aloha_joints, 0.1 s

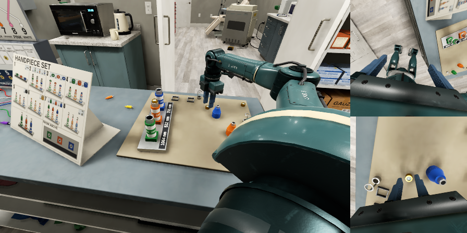R joints 66 79 -68 65 -93 87 -84, 406 -629 41, 0 0 -100, -93 36 0, 32. L joints 150 10 -109 80 -32 98 -117, 352 7 401, 0 0 -100, 0 -100 0, 110. Torso joints 374. Base. Head -47 38. Camera 88 -63 454, 54 -58 -62, -73 -68 0
[2.620, 0.179, -1.905, 1.396, -0.554, 1.702, -2.040, 1.00, 1.155, 1.385, -1.184, 1.130, -1.629, 1.514, -1.471, 0.29, 0.374, 0.000, 0.000, 0.000, -0.819, 0.664]

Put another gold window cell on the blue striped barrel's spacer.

[2.620, 0.180, -1.905, 1.396, -0.554, 1.702, -2.040, 1.00, 1.131, 1.383, -1.191, 1.132, -1.620, 1.483, -1.467, 0.29, 0.374, 0.000, 0.000, 0.000, -0.819, 0.664]
